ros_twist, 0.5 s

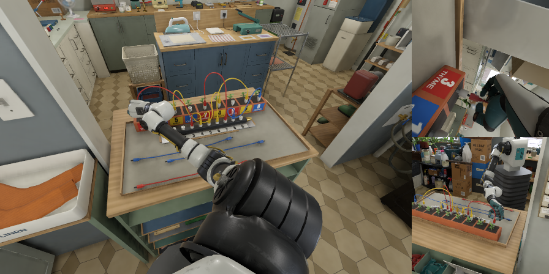R 636 -533 139, 65 -66 -37, 72 70 1, 7, tips 17 31 106, 18 62 108, 7 44 69, -10 41 60, -22 40 55. Base. Head -62 45. Camera 39 -77 645, 32 -62 -72, -88 -47 2

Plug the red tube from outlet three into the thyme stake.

twist: {linear: {x: 0.000, y: 0.000, z: 0.000}, angular: {x: 0.00, y: 0.00, z: 0.00}}
gripper: {position: 0.000}
thumb: {thumb_x: 0.002, thumb_y: 0.010, thumb_z: 0.001}
index: {index_x: 0.001, index_y: -0.009, index_z: 0.000}
middle: {middle_x: -0.002, middle_y: -0.001, middle_z: 0.005}
ring: {ring_x: 0.000, ring_y: 0.002, ring_z: 0.007}
little: {little_x: 0.001, little_y: -0.001, little_z: 0.007}
cmd_vel: {linear: {x: 0.000, y: 0.000}, angular: {z: 0.000}}
head: {pan: 0.00, tilt: 0.00}
